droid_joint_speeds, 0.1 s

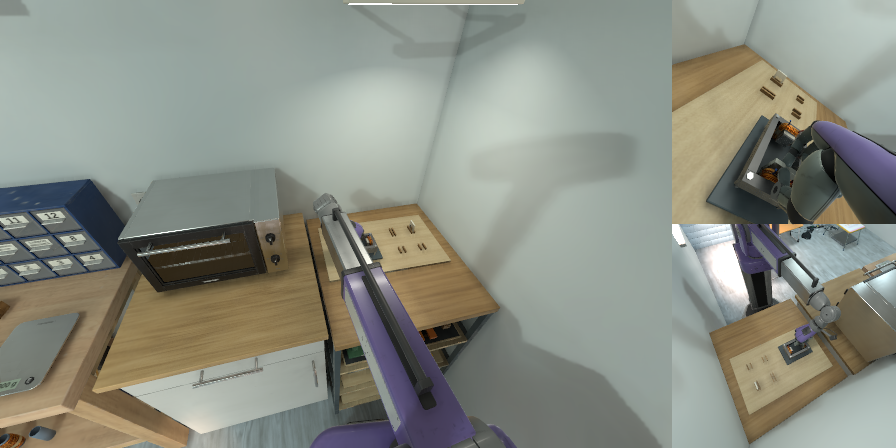R joints -12 88 201 -33 -95 102, 732 43 74, 1 6 -100, -1 -100 -6, 0, tips 18 39 102, 20 54 101, 7 32 69, -8 29 64, -17 31 56. Torso joints 650. Base. Camera 38 164 788, 75 -6 -66, -8 -100 0

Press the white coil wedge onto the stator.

[0.00, 0.05, -0.001, 0.00, -0.04, -0.03, 1.00, 0.000, 0.000, 0.000, 0.000, 0.000, 0.000, 0.000, 0.000, 0.000, 0.000, 0.000, 0.000, 0.000, 0.000, 0.000, 0.001, 0.000, 0.000, 0.00]
